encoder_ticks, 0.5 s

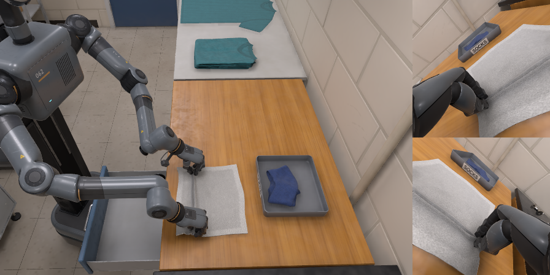R joints 48 41 -48 64 60 -45 4, 734 -254 872, 0 0 -100, 93 36 0, 2, tips 16 32 124, 24 50 125, 6 51 125, -13 47 121. L joints 50 7 -59 65 9 -80 85, 654 -32 872, 1 0 -100, -93 -37 -1, 1, tips 16 -34 124, 24 -51 125, 6 -53 126, -13 -48 121. Torso joints 704. Base. Camera 912 -705 1855, -20 65 -74, 95 30 0
2591,2517,1504,2773,2730,1531,2099,2,16,32,124,24,50,125,6,51,125,-13,47,121,2621,2133,1380,2789,2155,1133,3013,1,16,-34,124,24,-51,125,6,-53,126,-13,-48,121,704,0,0,2048

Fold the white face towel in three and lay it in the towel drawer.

2605,2580,1541,2879,2736,1444,2140,0,22,74,103,22,26,113,6,37,118,-13,47,121,2647,2150,1437,2886,2171,1024,2969,0,22,-75,103,22,-25,112,6,-40,118,-12,-48,121,704,0,0,2048
